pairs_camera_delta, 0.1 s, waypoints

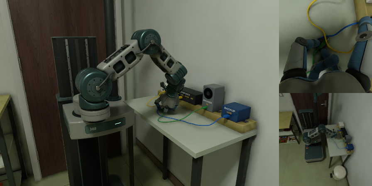R 158 103 1119, -8 62 78, 93 32 -15, 10, tips 0 -37 158, 118 0 143, 0 -8 141, 24 0 98. Base. Camera 421, -1 -96 -28

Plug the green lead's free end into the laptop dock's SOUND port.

position x=+0 y=+0 z=+1 grip=-7 thumb thumb_x=+0 thumb_y=+8 thumb_z=-1 index index_x=+0 index_y=+0 index_z=+0 middle middle_x=+0 middle_y=+0 middle_z=+0 ring ring_x=+0 ring_y=+0 ring_z=+0 | base forward=+0 left=+0 turn_left=+0.0
